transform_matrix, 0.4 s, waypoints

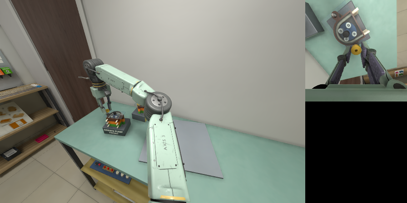R 599 477 960, 0 0 -100, -94 34 0, 26. Base. Camera 239 34 1313, 79 32 -52, 37 -93 0
matrix: -0.338 -0.941 0.003 0.599 -0.941 0.338 0.002 0.477 -0.003 -0.002 -1.000 0.960; gripper: 0.026
base: 0.000 0.000 0.000

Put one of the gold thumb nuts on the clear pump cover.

matrix: -0.340 -0.940 0.004 0.600 -0.940 0.340 0.001 0.477 -0.002 -0.003 -1.000 0.955; gripper: 0.018
